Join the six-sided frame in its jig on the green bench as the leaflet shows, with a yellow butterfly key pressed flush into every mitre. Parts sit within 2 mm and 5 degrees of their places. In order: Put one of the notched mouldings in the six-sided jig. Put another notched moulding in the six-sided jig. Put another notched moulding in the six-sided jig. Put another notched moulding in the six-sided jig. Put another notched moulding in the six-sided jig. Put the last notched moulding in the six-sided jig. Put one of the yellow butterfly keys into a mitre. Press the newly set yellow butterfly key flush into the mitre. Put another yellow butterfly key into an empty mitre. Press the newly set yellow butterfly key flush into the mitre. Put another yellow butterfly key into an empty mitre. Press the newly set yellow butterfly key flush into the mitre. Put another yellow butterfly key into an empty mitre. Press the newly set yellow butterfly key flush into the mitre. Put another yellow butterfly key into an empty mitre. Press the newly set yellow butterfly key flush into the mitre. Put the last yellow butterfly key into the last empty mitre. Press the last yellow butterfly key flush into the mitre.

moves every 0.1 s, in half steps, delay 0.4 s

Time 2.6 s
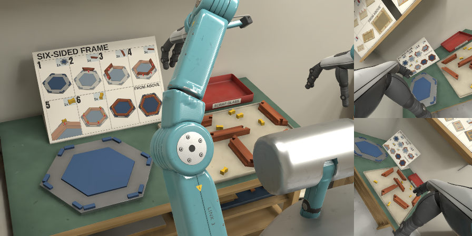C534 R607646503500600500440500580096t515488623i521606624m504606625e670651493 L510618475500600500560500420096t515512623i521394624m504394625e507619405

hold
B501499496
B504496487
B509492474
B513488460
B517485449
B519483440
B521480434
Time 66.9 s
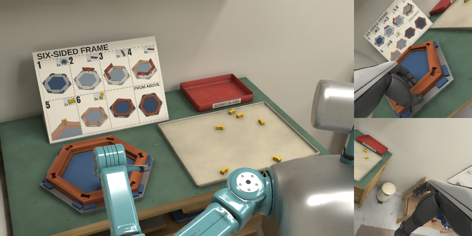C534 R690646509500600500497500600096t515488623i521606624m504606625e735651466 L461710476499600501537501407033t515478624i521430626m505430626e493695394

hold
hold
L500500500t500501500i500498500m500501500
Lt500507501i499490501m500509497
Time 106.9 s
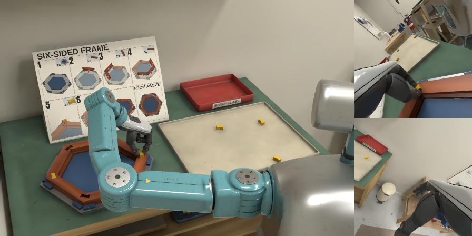C534 R690646509500600500497500600096t515488623i521606624m504606625e735651465 L480709516502600500409502459001t516465624i516443625m507455562e472679444

Lt500501500m500501507
Lm500501505
Lm500501507
Lt500501500m499500505
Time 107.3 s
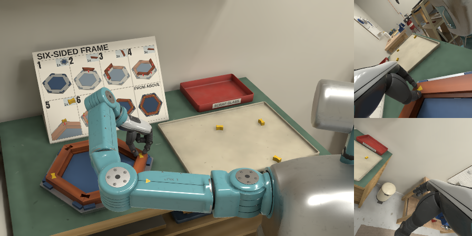C534 R690646509500600500497500600096t515488623i521606624m504606625e735651465 L480709516502600500409502459005t515468624i516440625m507455562e472679444

Lm499500505
hold
Lm500500502
L498496500
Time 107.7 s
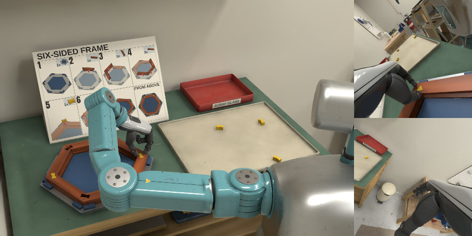C534 R690646509500600500497500600096t515488623i521606624m504606625e735651465 L480709516502600500409502459006t515468624i516438625m507456569e472679444

L497492497
L489492494500500502500
L483496492
L485504493500500502500
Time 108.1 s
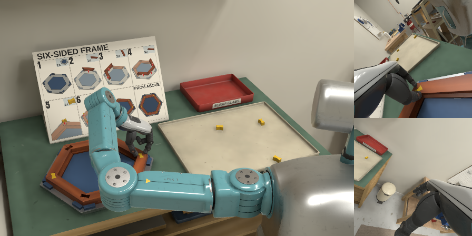C534 R690646509500600500497500600096t515488623i521606624m504606625e735651465 L480709516502600500409502459007t515469624i516438625m506456574e472679444

L489510494500500502500
L493512496
L498510500
L500508500i499499500
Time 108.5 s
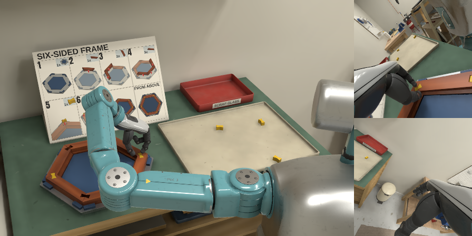C534 R690646509500600500497500600096t515488623i521606624m504606625e735651465 L477708515501600500409501459007t515469624i516438625m506456574e472679444

L500508500500500502500
hold
Li499498501
hold
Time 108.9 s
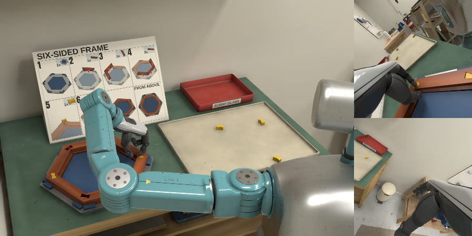C534 R690646509500600500497500600096t515488623i521606624m504606625e735651465 L477709515501600500409501459006t515469624i516438625m506456574e472679443

L498504502t500499500i500499500
L498496502t500494499i500504499m500500498
L509486504t500500501i500499500m500500501
L525474505500498500500m500500501
L549474511500494500500t500503501m500500501
L570484515500492500500t500501500
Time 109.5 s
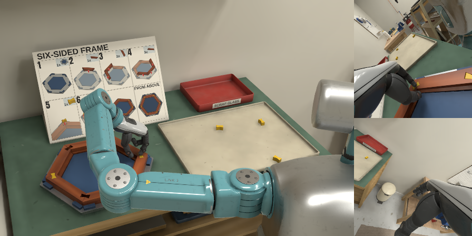C534 R690646509500600500497500600096t515488623i521606624m504606625e735651465 L477709514500600500409500459006t515469624i515438625m506456574e472679443

L590492517500492500500
L601498518500490500500
L605500516500488498500
L607500515500490498500
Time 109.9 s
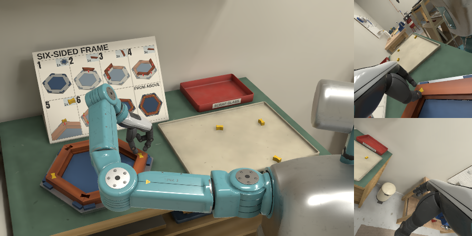C534 R690646509500600500497500600096t515488623i521606624m504606625e735651465 L482705516500600500410500457006t515468625i516438625m506456575e472679444

L608500513500490498500
L608500511500490498500
L607500509500488498500
L607500509502488498500
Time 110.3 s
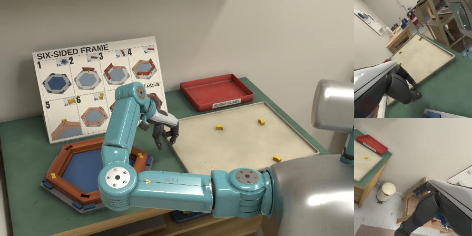C534 R690646509500600500497500600096t515488623i521606624m504606625e735651465 L502704519499600500413499450007t515469625i516438625m506456575e472679444

L607500507502490498500
L608500503500490498500e513490564
L606500500500490498500
L606498500500490500500
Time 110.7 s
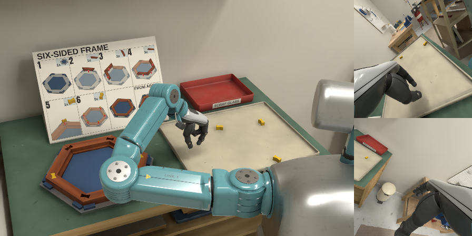C534 R690646509500600500497500600096t515488623i521606624m504606625e735651465 L525704522500600499417499444007t515469625i516438625m506456575e473679451

L607502498500488498500
L607504496500488498500
L604510494500490498500
L600516493500490500500e559484586
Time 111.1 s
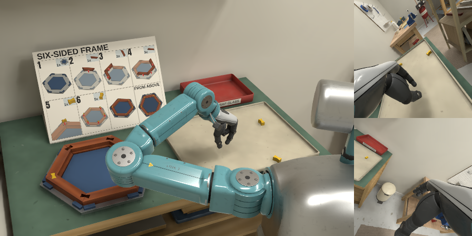C534 R690646509500600500497500600096t515488623i521606624m504606625e735651465 L550704523500600500422500437007t515469625i516438625m506456575e477677470

L590522493500490500500e559488576
L573522491500492498500e556496561
L553520493e542500542
L534516495500498498500
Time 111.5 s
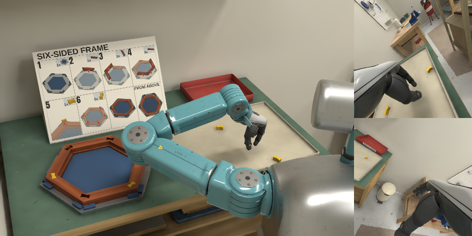C534 R690646509500600500497500600096t515488623i521606624m504606625e735651465 L570705522500600500427500432007t515469625i516438625m506456575e485675485

L519510498
L506504499500498500500
hold
L500500500
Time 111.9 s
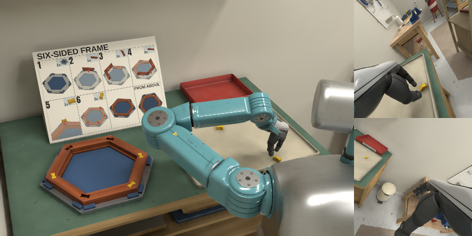C534 R690646509500600500497500600096t515488623i521606624m504606625e735651465 L586709521500600500431499428007t515469625i516438625m506456575e496673498

hold
hold
L500508500
L500514500
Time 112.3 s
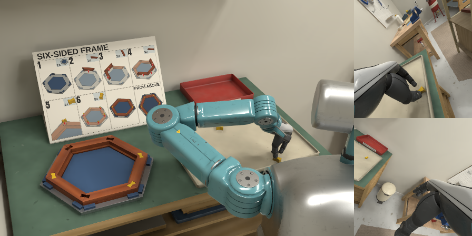C534 R690646509500600500497500600096t515488623i521606624m504606625e735651465 L588710521500600500431500427007t515469625i516438625m506456575e499673500

L500518500
L500518500t500496500i500501501
L498514500t500494500i500503501
L498508502i500505500
L500504500t500495500i501507500
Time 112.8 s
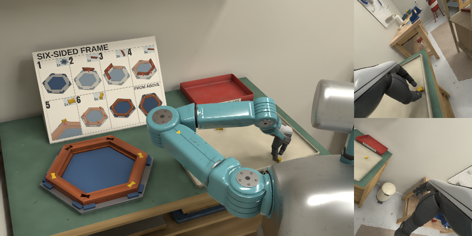C534 R690646509500600500497500600096t515488623i521606624m504606625e735651465 L588712521500600500431500427007t515469625i516438625m506456575e499674500

Lt500495500i501507500
Lt500499499i500502499
Lt501495498i501506497m500500499
Lt501490496i502510496m500500497
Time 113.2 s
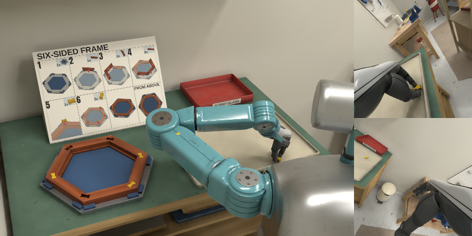C534 R690646509500600500497500600096t515488623i521606624m504606625e735651465 L588715521500600500431500427000t515463625i516441626m506456574e498676500

Lt501487496i502511496
Lt501488496m500500497
L498494502i501511496m500500497
L495486503500498500500m500500497
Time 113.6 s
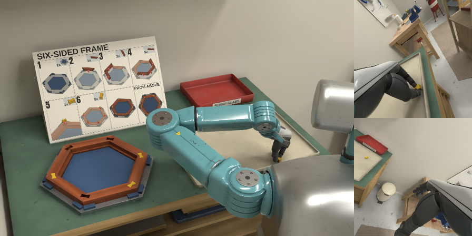C534 R690646509500600500497500600096t515488623i521606624m504606625e735651465 L588715521500600500431500427000t515463624i516443625m506456574e498676500

L484474509500494500500m500500497
L464464517500488500500
L439460528500482500500m500500497
L416462537498476502500
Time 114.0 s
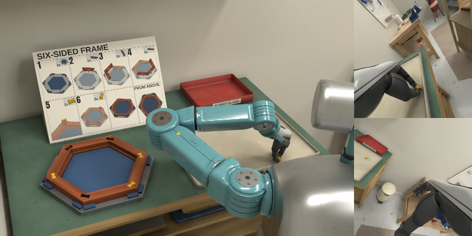C534 R690646509500600500497500600096t515488623i521606624m504606625e735651465 L588714521500600500432500427000t515461624i516444625m506456570e498676500

L401472540498472502500e448494438
L393486540498470500500m500500497e451500432
L392496538498468500500
L390500534498468502500
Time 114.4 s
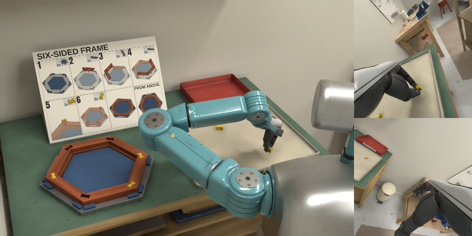C534 R690646509500600500497500600096t515488623i521606624m504606625e735651465 L578707525500600500439500420000t515461624i516444625m506456567e494673495

L391500532498468502500m500499498
L390500527498468502500
L391500524498468500500
L391500522498468500500
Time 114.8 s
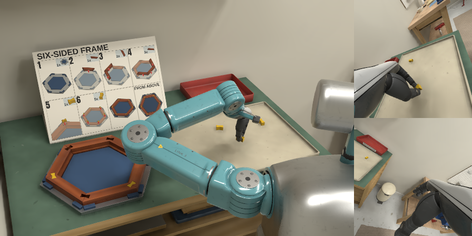C534 R690646509500600500497500600096t515488623i521606624m504606625e735651465 L553704534501600497461498408000t515461624i516444625m506456564e481674478

L390500517498466502500
L389502513498468502500
L390500509498468500500
L390500505498468500500
